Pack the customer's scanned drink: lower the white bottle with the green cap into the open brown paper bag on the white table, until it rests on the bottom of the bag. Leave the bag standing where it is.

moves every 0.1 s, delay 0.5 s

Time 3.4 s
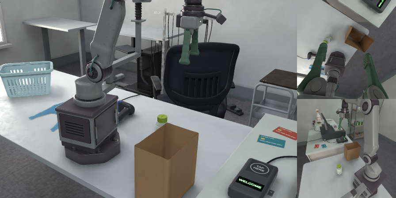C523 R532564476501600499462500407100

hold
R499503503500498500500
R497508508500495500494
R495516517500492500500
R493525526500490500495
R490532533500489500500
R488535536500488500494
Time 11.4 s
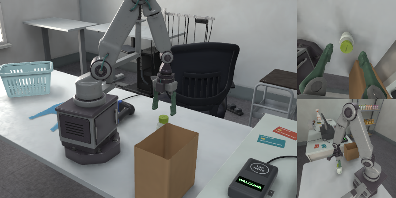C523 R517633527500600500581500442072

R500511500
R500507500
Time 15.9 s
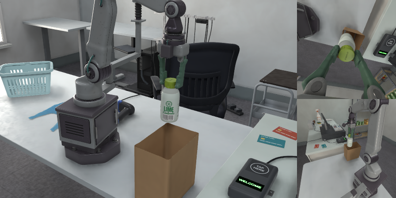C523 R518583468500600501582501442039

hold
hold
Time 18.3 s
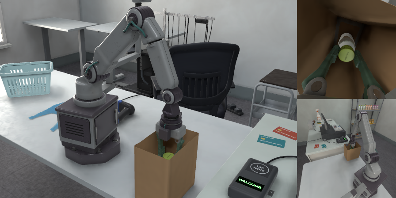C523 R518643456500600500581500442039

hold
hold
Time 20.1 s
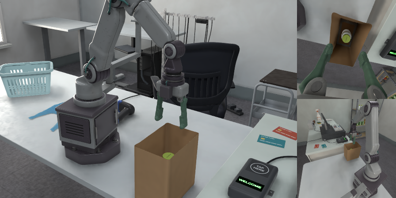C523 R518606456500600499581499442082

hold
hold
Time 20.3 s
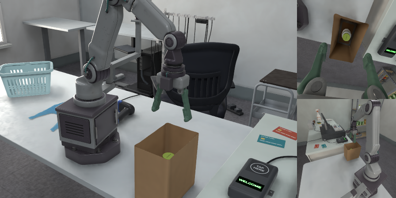C523 R518601456500600499581499442100

hold
hold
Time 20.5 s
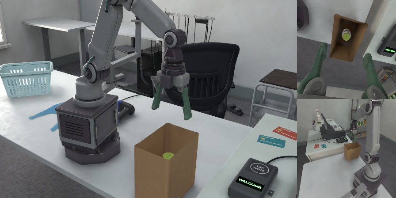C523 R518601456500600500581500442100

hold
hold
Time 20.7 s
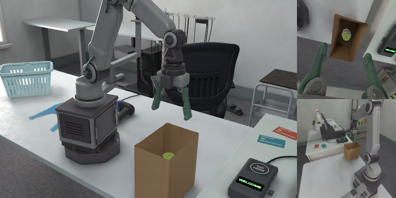C523 R518601456500600500581500442100

hold
hold
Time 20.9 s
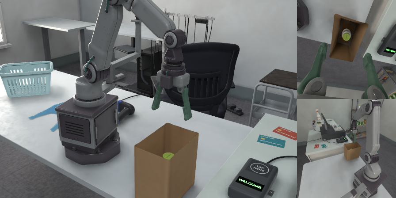C523 R518601456500600500581500442100

hold
hold
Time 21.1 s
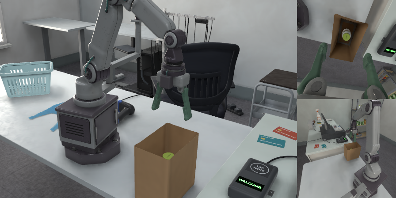C523 R518601456500600500581500442100

done
